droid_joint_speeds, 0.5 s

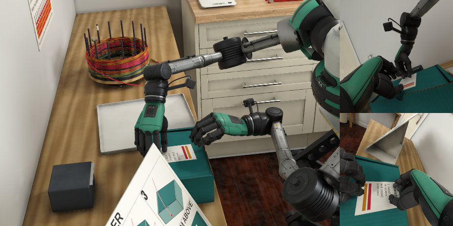R joints 75 23 -61 76 83 -67 -21, 579 14 104, -9 9 -99, 42 91 4, 21, tips 20 31 123, 20 68 125, 4 65 123, -13 70 121, -28 73 109. L joints 59 25 -93 120 -45 -105 96, 474 3 125, 82 5 -56, -54 -21 -81, 21, tips 16 -26 124, 21 -62 126, 4 -62 125, -12 -64 121, -28 -65 109. Torso joints 205. Base. Camera 607 1091 856, -5 -86 -51, -99 9 -6

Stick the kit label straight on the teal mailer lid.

[0.00, 0.00, 0.00, 0.01, 0.00, 0.00, 0.01, 0.70, 0.000, -0.002, 0.000, 0.000, 0.000, 0.000, 0.000, 0.000, 0.000, 0.000, 0.000, 0.000, 0.000, 0.000, 0.000, -0.05, 0.00, 0.03, 0.02, -0.05, 0.01, -0.04, 0.82, 0.000, -0.008, 0.002, 0.000, 0.000, 0.000, 0.000, 0.000, 0.000, 0.000, 0.000, 0.000, 0.000, 0.000, 0.000, -0.001, 0.000, 0.000, 0.000]
